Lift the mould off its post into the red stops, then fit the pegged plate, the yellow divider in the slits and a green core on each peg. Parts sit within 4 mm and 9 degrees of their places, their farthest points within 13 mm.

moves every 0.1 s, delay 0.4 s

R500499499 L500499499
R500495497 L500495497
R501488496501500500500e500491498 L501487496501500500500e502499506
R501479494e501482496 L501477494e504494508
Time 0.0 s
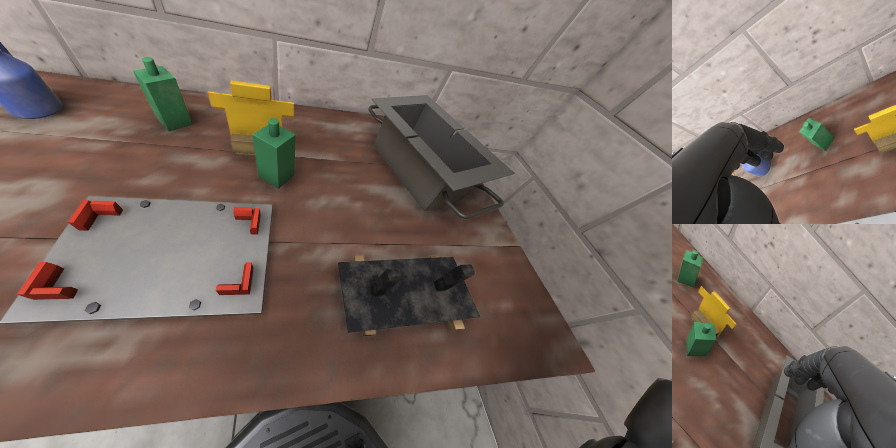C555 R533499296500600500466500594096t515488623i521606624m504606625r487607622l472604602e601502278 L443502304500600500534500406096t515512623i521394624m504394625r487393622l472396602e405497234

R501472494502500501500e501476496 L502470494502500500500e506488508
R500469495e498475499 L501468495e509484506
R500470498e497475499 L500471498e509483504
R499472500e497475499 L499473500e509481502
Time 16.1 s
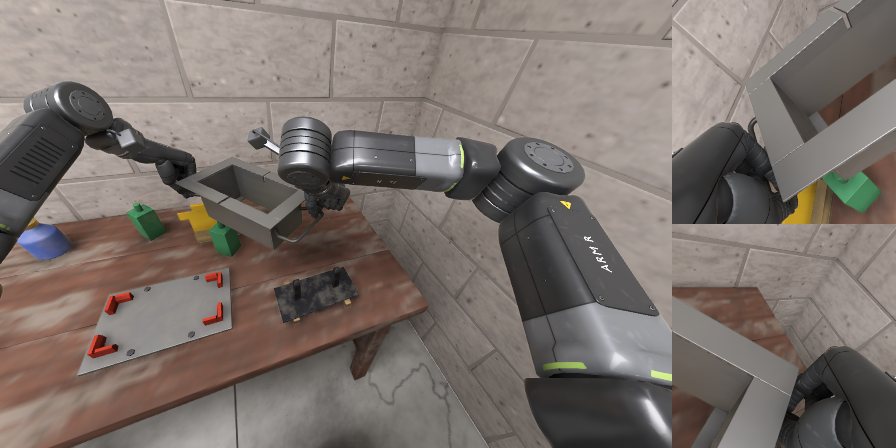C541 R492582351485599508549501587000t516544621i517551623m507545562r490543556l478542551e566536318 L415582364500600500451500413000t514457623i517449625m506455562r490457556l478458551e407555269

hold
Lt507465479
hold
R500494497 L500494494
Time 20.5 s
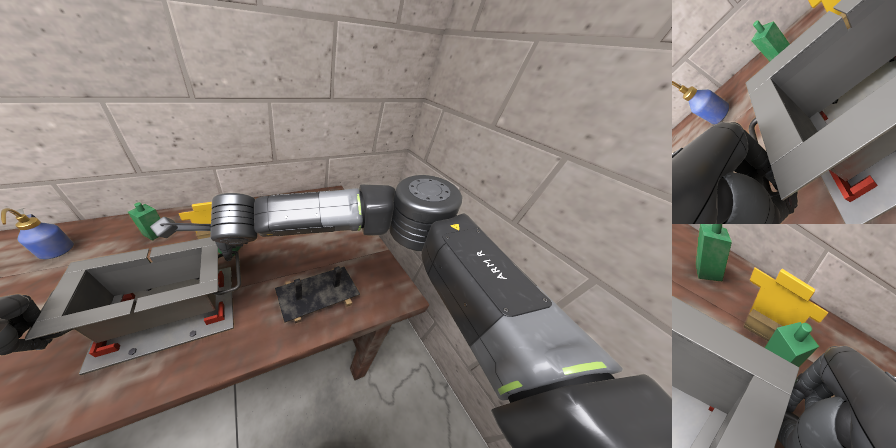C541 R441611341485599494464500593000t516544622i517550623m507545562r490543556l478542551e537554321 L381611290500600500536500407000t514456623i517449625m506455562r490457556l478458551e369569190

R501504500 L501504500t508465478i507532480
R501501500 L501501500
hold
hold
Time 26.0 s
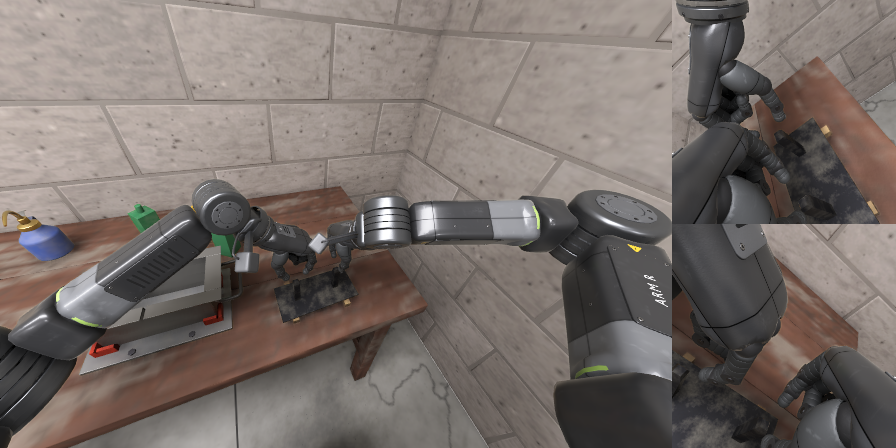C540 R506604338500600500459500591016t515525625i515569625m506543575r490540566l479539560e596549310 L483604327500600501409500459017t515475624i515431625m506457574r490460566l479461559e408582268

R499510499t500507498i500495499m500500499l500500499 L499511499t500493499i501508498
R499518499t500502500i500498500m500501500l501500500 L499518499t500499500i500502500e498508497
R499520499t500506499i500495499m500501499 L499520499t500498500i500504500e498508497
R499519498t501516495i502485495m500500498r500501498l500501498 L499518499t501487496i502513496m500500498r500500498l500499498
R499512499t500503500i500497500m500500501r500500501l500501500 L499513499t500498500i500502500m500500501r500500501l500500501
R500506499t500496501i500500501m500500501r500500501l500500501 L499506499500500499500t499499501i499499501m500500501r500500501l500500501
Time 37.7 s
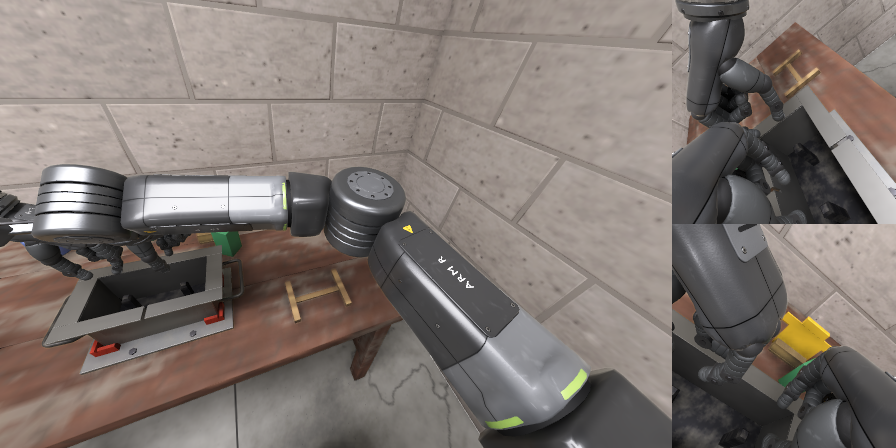C540 R422591322500600501464499593015t515526624i515568626m507544574r490540566l478539559e510547311 L399591313500600500406500465015t515474624i515432626m506456574r490460566l478461559e377573238

B541499500
B549499501
B553499501
B557499501
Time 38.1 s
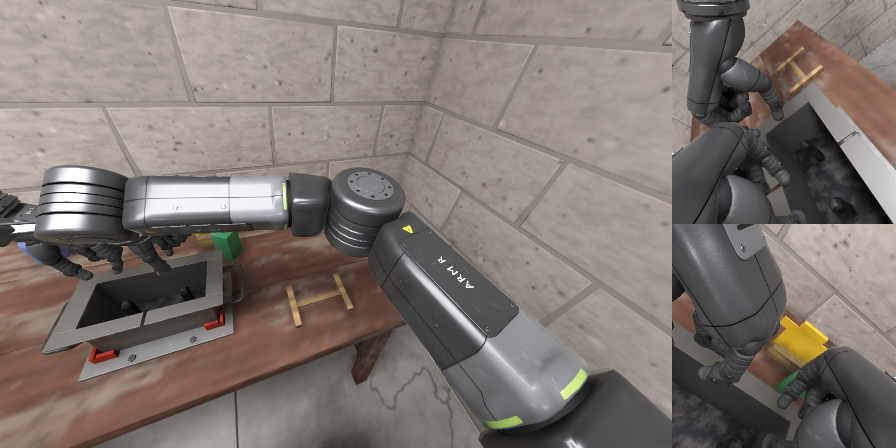C540 R422590323500600501464499593015t515526624i515568626m507544574r490540566l478539559e510548311 L398591314500600501407500465015t515474624i515432626m506456574r490460566l478461559e378573238

B559499500
B558499500
B554499500
L502498498 B547499501
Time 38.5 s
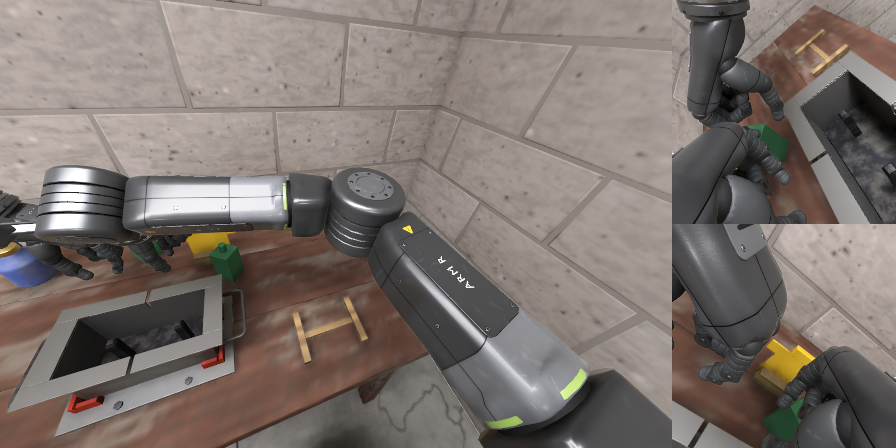C540 R422591322500600501464499593015t515526624i515568626m507544574r490540566l478539559e511547309 L399591314500600500406500465015t515474624i515432626m506456574r490460566l478461559e379573236

R502497497500500500500 B540500501
R502497497 B531500501
B521500500
B510499500
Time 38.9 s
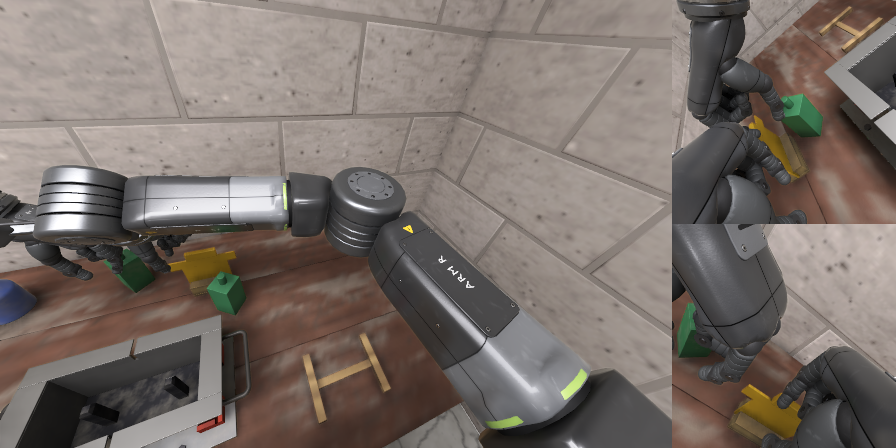C541 R423591322500600500464500593015t515526624i515568626m507544574r490540566l478539559e512547308 L399591313500600500406500465015t515474624i515432626m506456574r490460566l478461559e379573235

hold
hold
hold
hold
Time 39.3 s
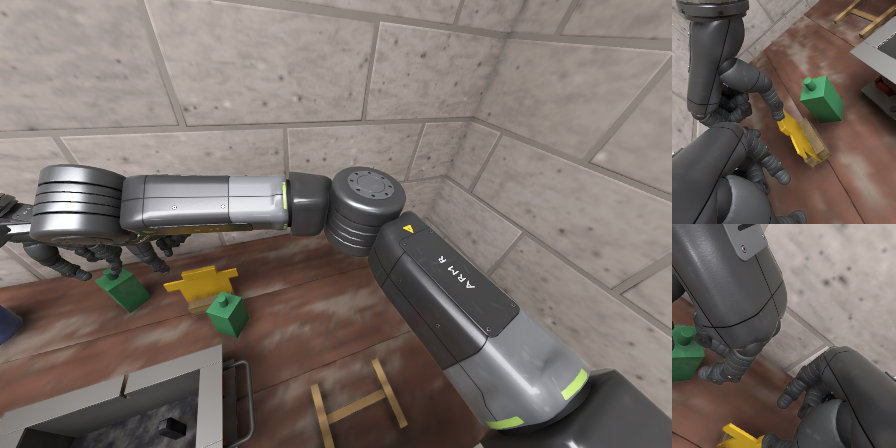C541 R423591321500600500464500593015t515526624i515568626m507544574r490540566l478539559e511547310 L399591312500600500406500465015t515474624i515432626m506456574r490460566l478461559e378573236

hold
hold
hold
hold
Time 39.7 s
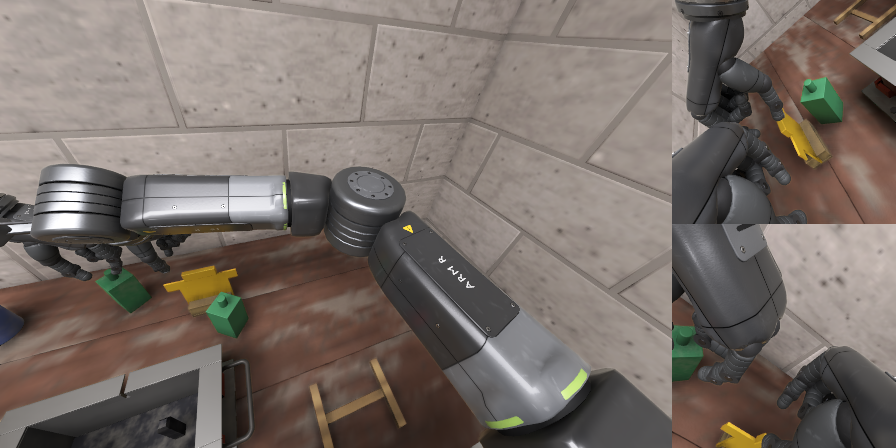C540 R422590322500600501464500593015t515526624i515568626m507544574r490540566l478539559e510547312 L399591313500600501406500465015t515474624i515432626m506456574r490460566l478461559e377573238

hold
hold
Li500499500
Lt499506501i501491501m499500508
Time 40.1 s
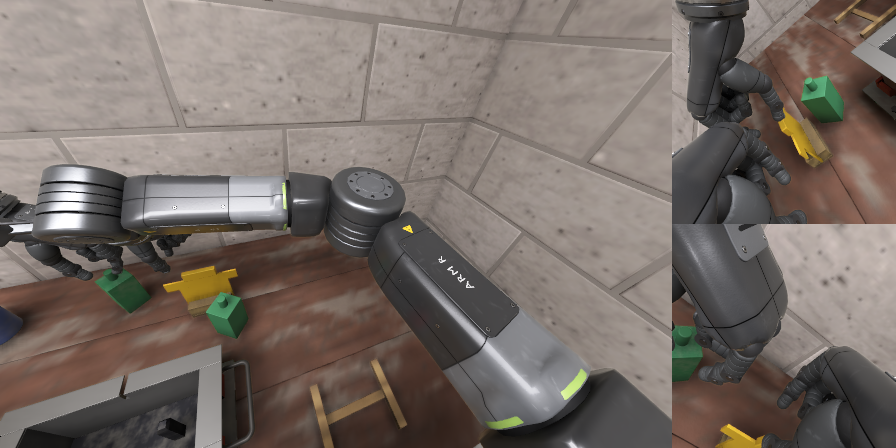C540 R423591322500600500464500593015t515526624i515568626m507544574r490540566l478539559e510547311 L399591313500600500406500465015t515474624i515432626m506456574r490460566l478461559e377573238

Lt499519502i501479502m499494527
Lt500531500i504470500m498468546
Lt501531498i507472498m501443542
Lt501521497i506483497m503443524
Li504492498m501468505
Li502497499m500486499
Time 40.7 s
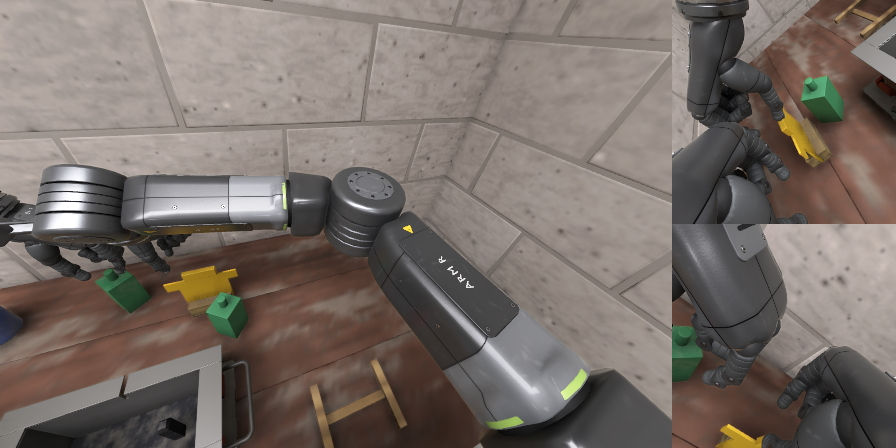C540 R423591322500600500464500593015t515526624i515568626m507544574r490540566l478539559e510547311 L399591313500600500406500465026t515481625i516423627m505457584r490460566l478461559e377573238

hold
Rt500499500i500501500
Rt500493502i500509501m499500508 Lm500499500
Rt499480503i501520502m498506527
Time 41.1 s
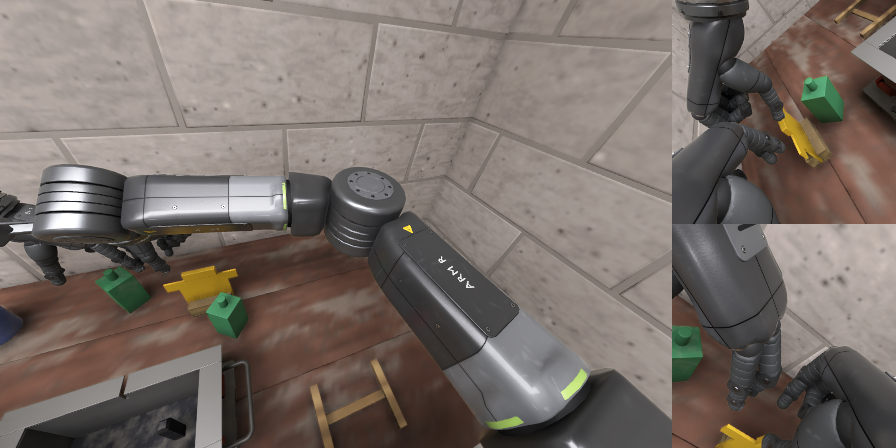C540 R423591322500600500464500593015t515526624i515568626m507544574r490540566l478539559e510547311 L399591313500600500406500465096t515511623i523395625m507398626r490460566l478461559e377573238

Rt500470501i504529501m498532546
Rt500470497i507528497m497553542
Rt501480496i506519497m500550524
Ri505510498m503533505
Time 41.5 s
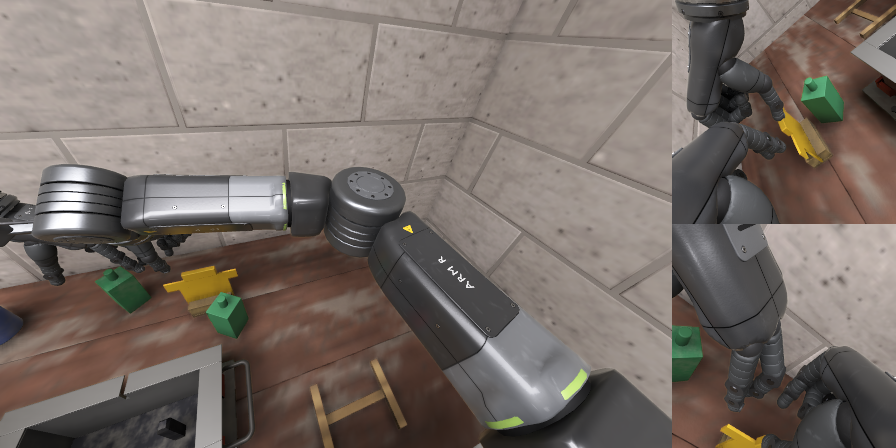C540 R423591322500600500464500593017t515524624i515570626m506544576r490540566l478539559e510547311 L399591313500600500406500465096t515512623i524396625m506394625r490460566l478461559e377573238

Rt500496499m503517499
hold
hold
Rm500501500
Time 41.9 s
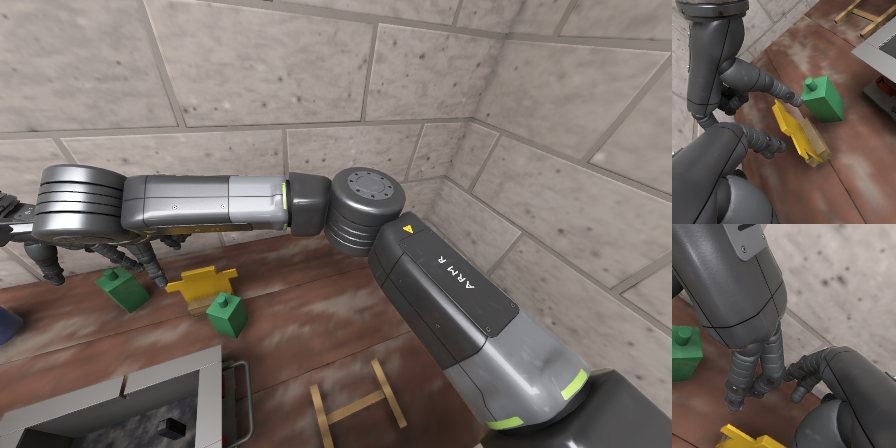C540 R423591322500600500464500593089t515492624i521602625m503589626r490540566l478539559e510547311 L399591313500600500406500465096t515512623i524396625m506393625r490460566l478461559e377573238

hold
hold
R503499500t500502501i500498501m500497501 L500499501500499500500t500498501i500502501m500502500
R504498500t500507501i500492500m500491500 L498499502500497500500t500493501i500507500m500508500
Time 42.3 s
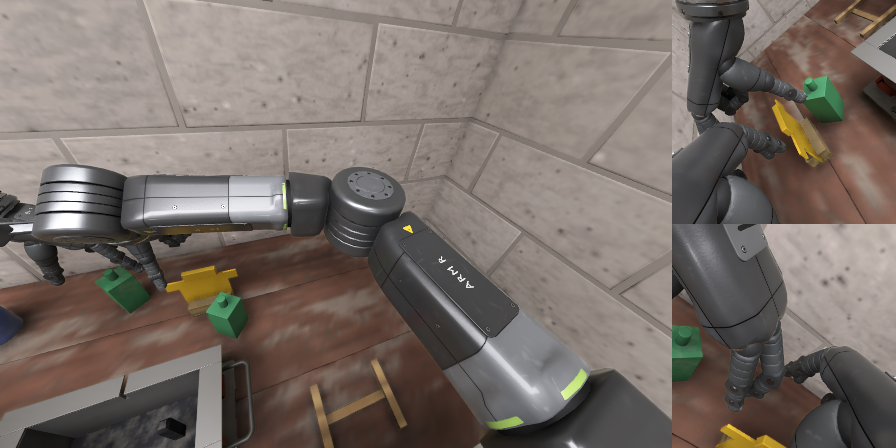C540 R423591322500600500464500593096t515488623i524604625m506606625r490540566l478539559e510547311 L399591313500600500406500465096t515512623i524396625m506393625r490460566l478461559e377573238

R507498500t500511501i500488500m500487500 L496499504500495500500t500488501i500511500m500512500
R509497500t500514501i500489500m500488500 L494499505500494500500t500486501i500511500m500512500
R511497501i500489500m500488500 L491500507500492500500i500511500m500512500
R513497502i500488500m500488500 L490500508500491501500i500512500m500512500
R515497503t500503498i500489500m500488500 L489500509500490501500t499498498i500511500m500512500
R516497502t500507499i500489500m500488500 L489500509500490500500t499493499i500511500m500512500
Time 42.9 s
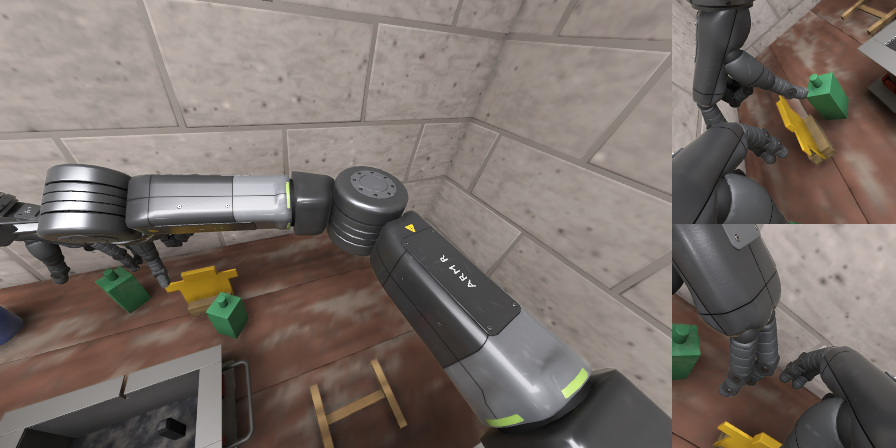C540 R424590322500600500464500593085t515495624i523594625m506596625r490540566l478539559e511547312 L397591314500600500408500461085t515504624i523406625m506403625r490460566l478461559e377573238

R515499502t500510500i500488500m500488500 L489500509500489500500t500490500i500512500m500512500
R512502501t500511500i500488500m500488500 L490500509500490500500t500489500i500505500m500511500
R508505501t500512500i500494500m500495500 L490501508500490501500t500489500i500506500m500505500
R505507500t500511500i500496500m500495500 L492503508501491500500t500490500m500504500
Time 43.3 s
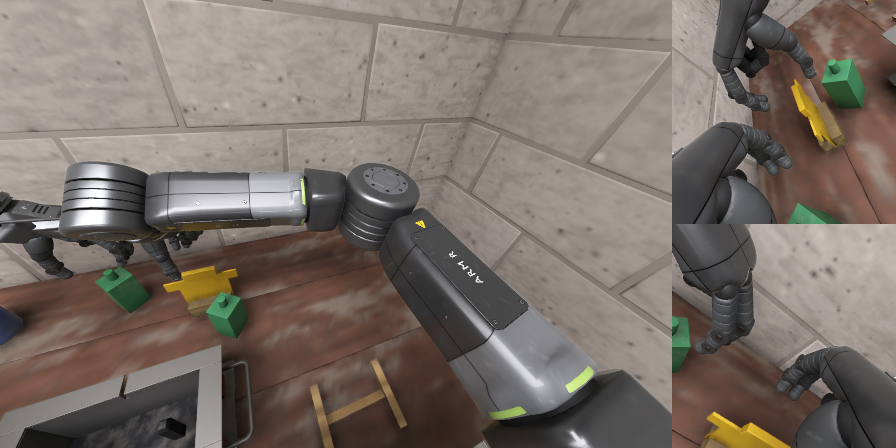C540 R429590323500600500464500593061t515505625i523580625m506581625r490540566l478539559e515547314 L393592318500600500413500450062t515495625i523419626m506417625r490460566l478461559e377572238

R503506500t500506500i500499500m500499500 L494505506501493500500t500497499i500505499m500503499
R502504500t501507499i500494499m500493499r500500499l501501499 L496507504500496500500t501485497i499510498m500510497r500499498l500499498
Rt500501500i500499500m500499500r500500501l501500500 L498507501500498501500t500497500i501500500m500501500r500500501l501500500
Rt500504499i500498499m500498499r500501500 L500506500t501492499i500502500m500502500r500500499l501500500
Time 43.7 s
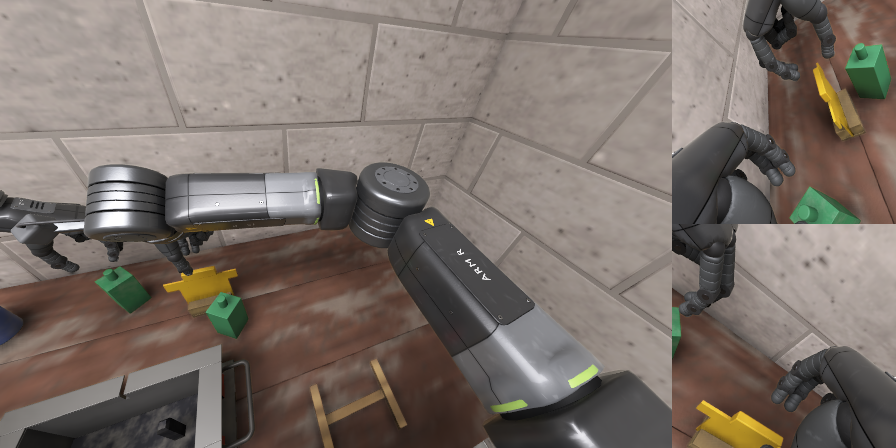C540 R432591324500600500464500593036t515518624i523569626m506570625r490540566l478539559e519547316 L389592321500600500421500439039t515482625i523428626m506429625r490460566l478461559e378572239

Rt500501500i500503500m500502500r500500501 L501503499t500504502i501495501m500495502r500500501l500500501
Ri500502500 L501501499500500500500t500503501l500500501
hold
hold
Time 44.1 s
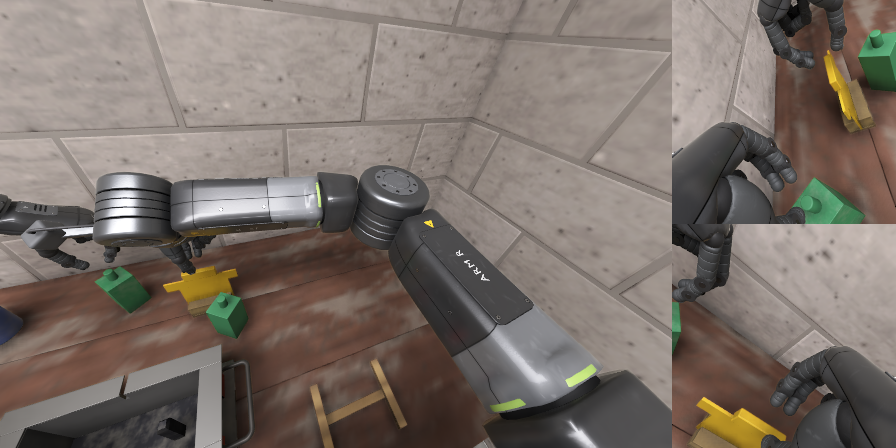C540 R433593324500600500464500593026t515525624i523565625m506565625r490540566l479539559e520548316 L387595323500600500425500434024t515473623i523434625m506434624r490460565l479461559e378573238

hold
R501504499t500504500i500497500m500497500
R501510499i500499500m500499500r500500499
R501518499t500501500i500499500
R501521499t500503500i500496500m500496500
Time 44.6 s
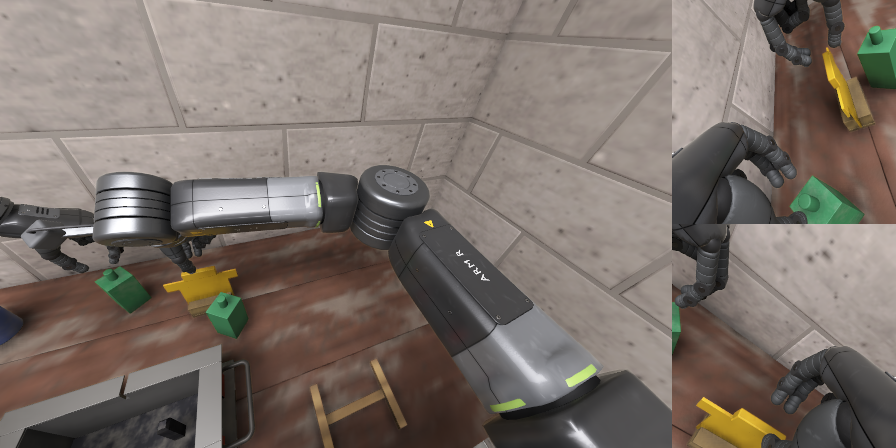C540 R433593324500600500464500593026t515526624i524567625m506567625r490540566l479539560e520548316 L387596323500600500425500434030t515476625i524431625m506430626r490460566l479461560e378574238

R502520499t500503500
R502513499i500496500
R502506499t499503500i500496500m500496500
Rt499503500i500496500m500496500
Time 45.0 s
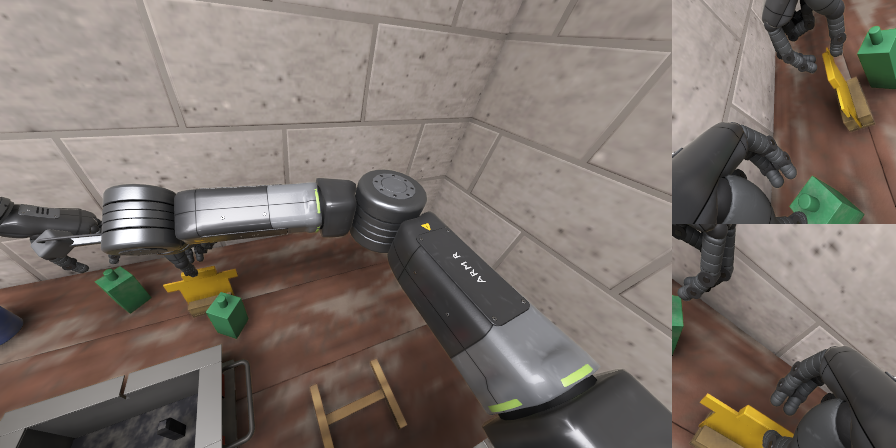C540 R432598324500600500464500593022t515529624i524566625m506566625r490540566l479539560e520550316 L387596323500600500425500434030t515476625i524431625m506430626r490460566l479461560e378574238

Ri500495500m500496500
R501499500t500503500i500495500m500496500
Rt500504500i500495500m500496500
Rt500499500i500499500m500498500
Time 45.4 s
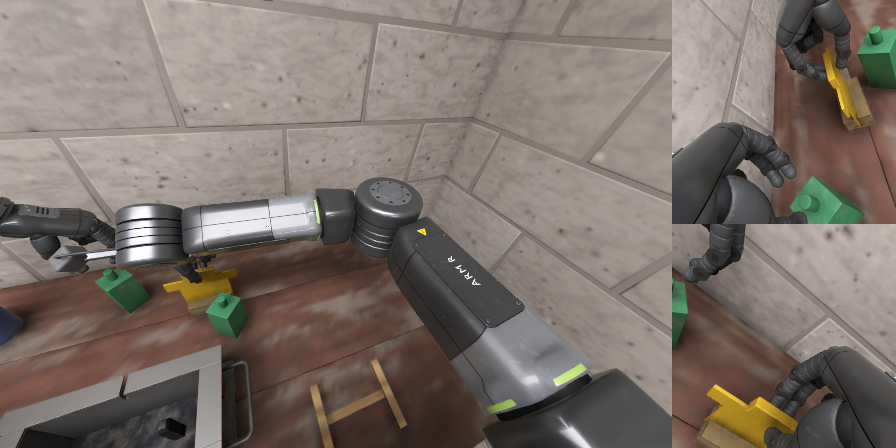C540 R433603324500600500464500593013t515532624i524560625m506560625r490540566l479539559e520553317 L387596323500600500425500434030t515476625i524431625m506430626r490460566l479461560e378574238

R501499499t501507498i499497499m500498499
Rt502514495i499494497m500496497r500500497l500500498
Rt502520493i498492496m500493496l501500497
Rr500500497
Ri498491497m499492497r500500497l501501497
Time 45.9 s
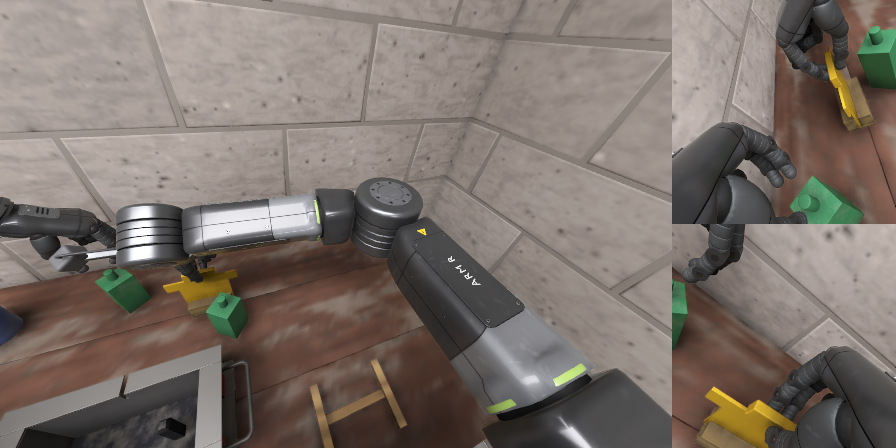C540 R433603324500600500464500593009t515533625i524556626m506556625r490540566l479539559e520553317 L387596323500600500425500434030t515476625i524431625m506430626r490460566l479461560e378574238

R501495499t502517494r500500497
R501489499l500500498
R501480500r500500497l500500498
R501470500
R501462498
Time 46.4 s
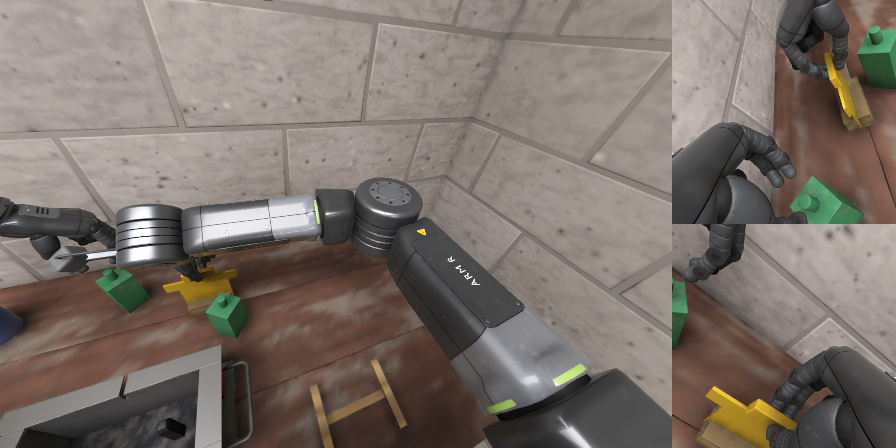C540 R433603324500600500464500593006t515535624i523556625m507556625r490540562l479539556e520553317 L387596323500600500425500434030t515476625i524431625m506430626r490460566l479461560e378574238

R501458495499499500500m500492496r500501498l500501498
R501460492499496500500
R501465490500495500500
R501469486500492500500r499501499l500501499e502491499
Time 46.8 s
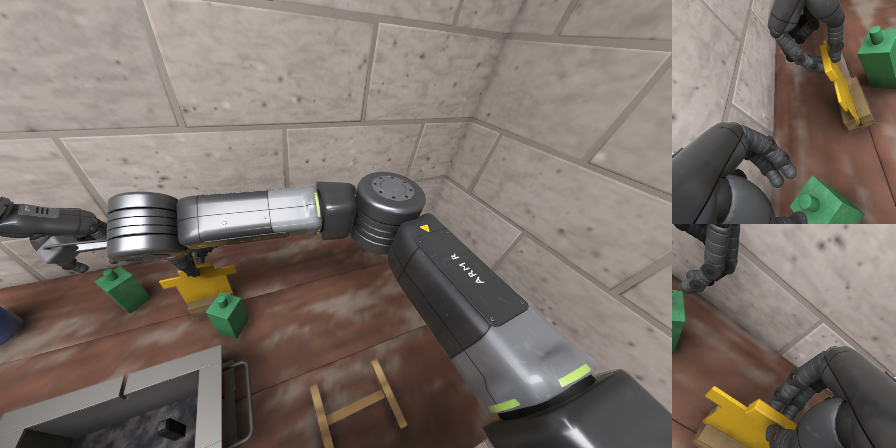C541 R433597324500600500464500593006t515535624i524556625m506556625r490540559l479539554e520550316 L387596323500600500425500434030t515476625i524431625m506430626r490460566l479461560e378574238

R501471479500489500500e502492499
R501475473500485500500e502492499
R501478467500483500500r500502499
R501483463500481500500
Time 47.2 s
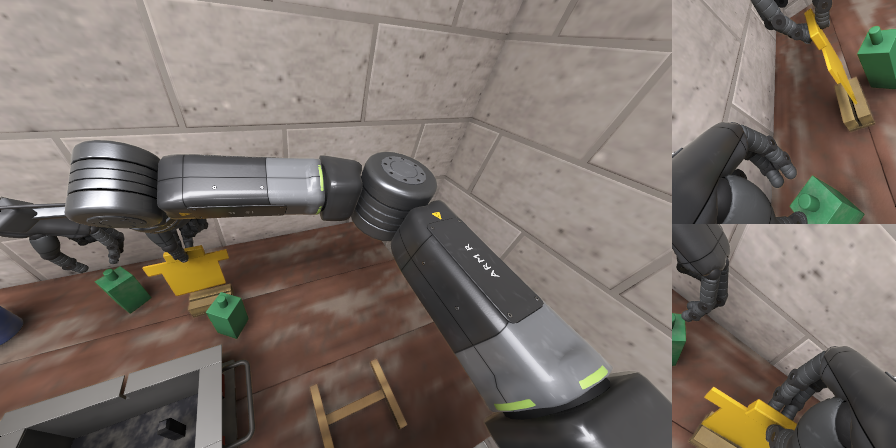C540 R433583321500600500461500592006t515535624i524556625m507556625r490541557l479540552e520543315 L387596323500600500425500434030t515476625i524431625m506430626r490460566l479461560e378574238

R501489462500480500500
R500493463500480501500
R500496463499480501500
R501497463499480500500
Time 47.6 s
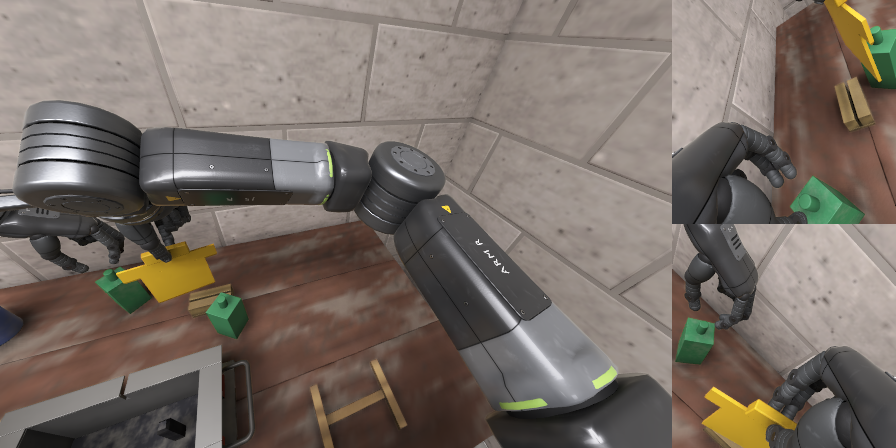C540 R432574312500600500445500583006t515535624i524556625m507556625r490542556l478541551e521539315 L387596323500600500425500434030t515476625i524431625m506430626r490460566l479461560e378574238

R501498462500480500500
R501497462500480500500
R501498462500480500500
R501497463499480500500
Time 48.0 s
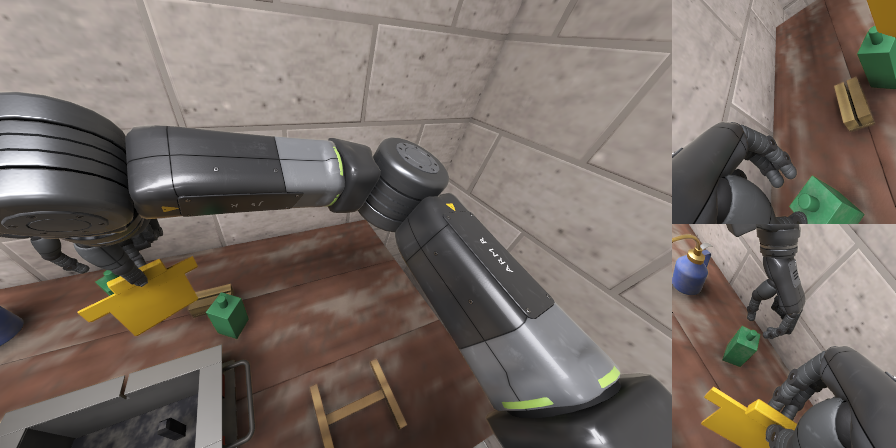C540 R432571298500600500425500566006t515535624i524556625m507556625r490543556l478541551e521539315 L387597323500600500425500434030t515476625i524431625m506430626r490460566l479461560e378574238

R501497463499480500500
R500497462500480500500
R501497462500480500500e493489494
R501499465500482500500e497482494
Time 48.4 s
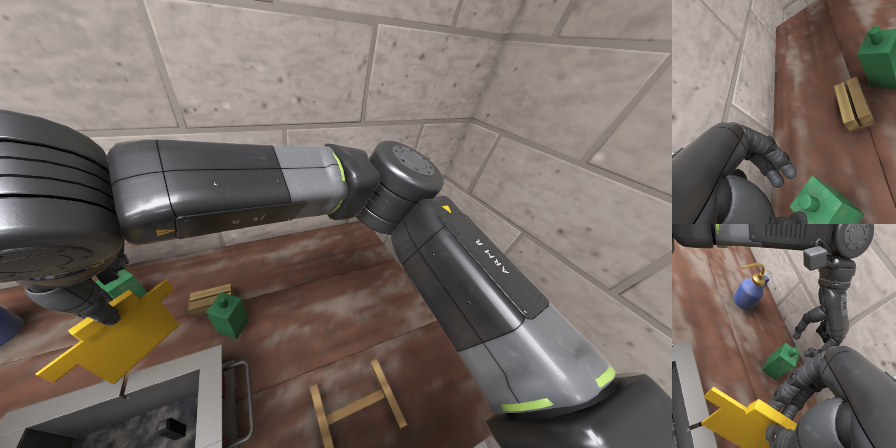C540 R432571283500600500410500544006t515535624i524556625m507556625r490543556l478541551e520539315 L387596323500600500425500434030t515476625i524431625m506430626r490460566l479461560e378574238

R501503471500484500500e499480494
R501508479500488500500e499488496
R501511489e501494499
R502509496e501498500
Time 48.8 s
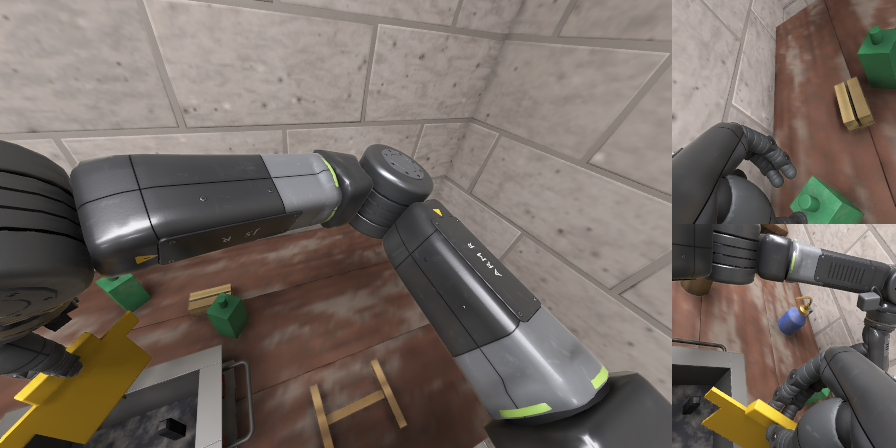C540 R432571269500600500402500518006t515535624i524556625m507556625r490543556l478541551e517539313 L387596323500600500425500434030t515476625i524431625m506430626r490460566l479461560e378574238

R502504499e502499501
Re500500500
hold
hold
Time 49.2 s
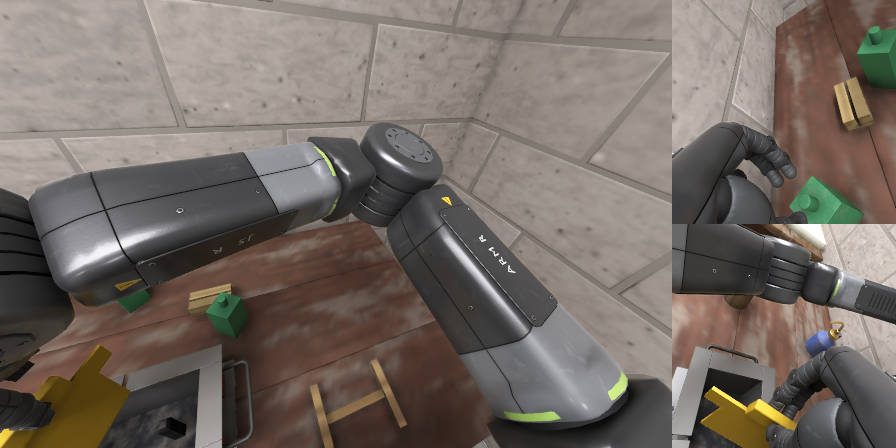C540 R432574261501600501400501502006t515535624i524556625m507556625r490543556l478541551e516533311 L387596323500600500425500434030t515476625i524431625m506430626r490460566l479461560e378574238

hold
R501498500
hold
R500499501
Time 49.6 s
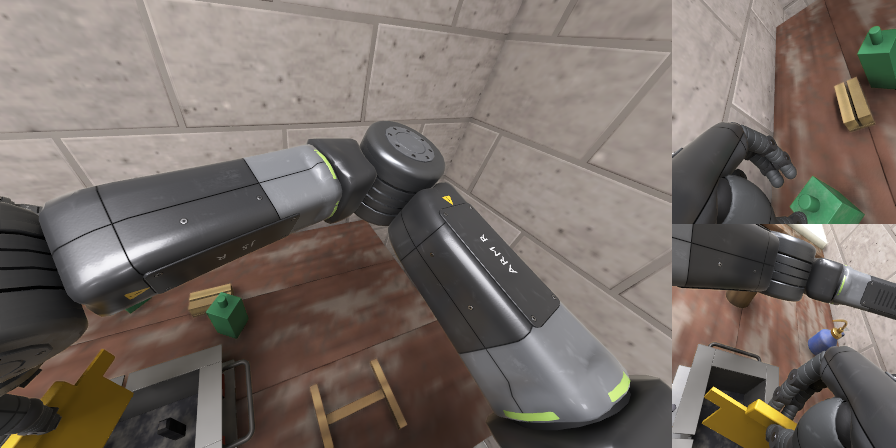C540 R432576260500600500400500502006t515535624i524556625m507556625r490543556l478541551e516533311 L387596323500600500425500434030t515476625i524431625m506430626r490460566l479461560e378574238

hold
hold
hold
R501503498500501501500e502491498
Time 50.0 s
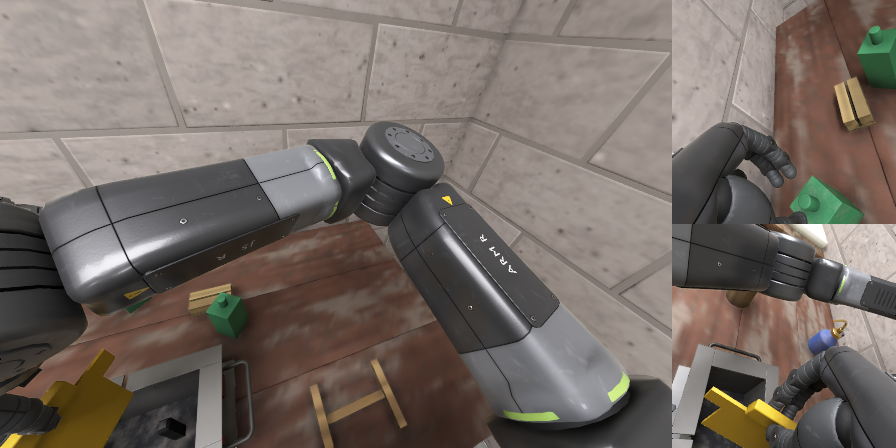C540 R432576260500600500400500502006t515535624i524556625m507556625r490543556l478541551e516533311 L387596323500600500425500434030t515476625i524431625m506430626r490460566l479461560e378574238

R501510498e503487497
R501518498501499500500e502486496
R502522499500496500500e501494498
R502523499500489500500m499491495l500501500e502505503
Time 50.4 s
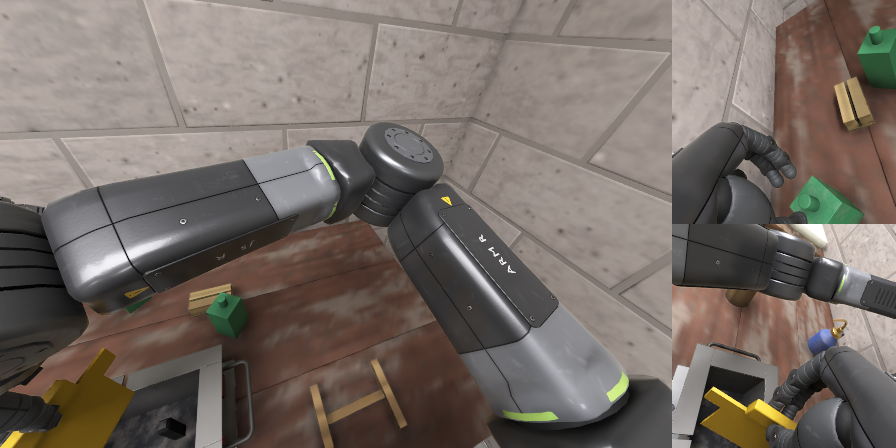C540 R431576261501600500400500502006t515535624i524556625m507556625r490543556l478541551e516533311 L387596323500600500425500434030t515476625i524431625m506430626r490460566l479461560e378574238

R503521500500484500500
R503520500500480500500
R503519500500480501500
R502516499500483501500
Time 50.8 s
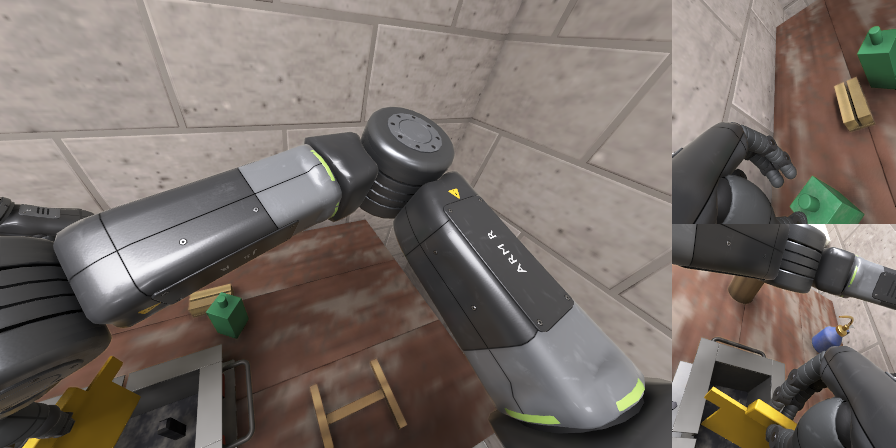C540 R431583260500600501400500500006t515535624i524556625m507556625r490543556l478541551e517529310 L387596323500600500425500434030t515476625i524431625m506430626r490460566l479461560e378574238

R502512499500487500500
R502505499500493500500
hold
hold
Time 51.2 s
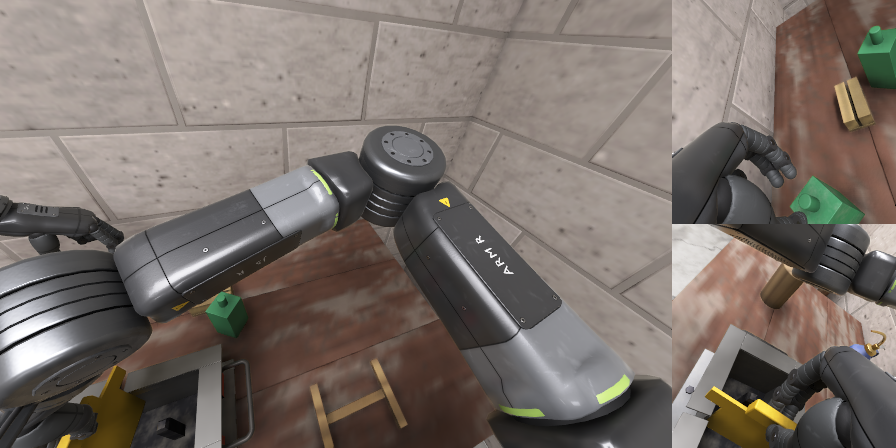C541 R432591260500600501403500477006t515535624i524556625m506556625r490543556l478542551e519536313 L387596323500600500425500434030t515476625i524431625m506430626r490460566l479461560e378573238

R501498499
hold
hold
hold
